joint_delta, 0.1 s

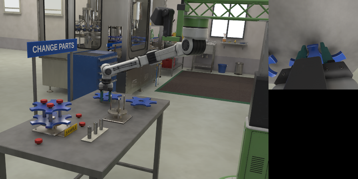R joints 41 73 -102 71 77 -73 -75, 935 -121 43, 0 0 -100, 95 31 0, 46. Torso joints 538. Base. Camera 101 1612 604, 33 -91 -24, -94 -35 5

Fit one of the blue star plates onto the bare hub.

R501498499500497502500500 B500500500
